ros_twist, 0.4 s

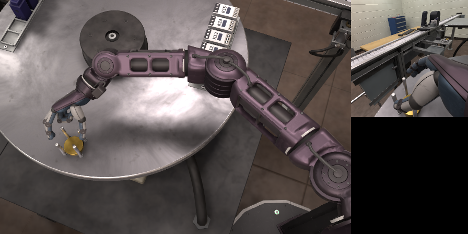R 535 -513 85, 35 65 -68, 90 -42 6, 58, tips 13 4 104, 19 75 105, 5 75 105, -8 34 55, -18 33 50. Camera 419 -124 892, -16 -37 -91, -92 39 0

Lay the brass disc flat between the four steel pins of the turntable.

twist: {linear: {x: -0.056, y: -0.030, z: 0.141}, angular: {x: 0.00, y: 0.00, z: 0.00}}
gripper: {position: 0.058}
thumb: {thumb_x: 0.000, thumb_y: 0.000, thumb_z: 0.000}
index: {index_x: 0.000, index_y: 0.000, index_z: 0.000}
middle: {middle_x: 0.000, middle_y: 0.000, middle_z: 0.000}
ring: {ring_x: 0.000, ring_y: 0.000, ring_z: 0.000}
little: {little_x: 0.000, little_y: 0.000, little_z: 0.000}
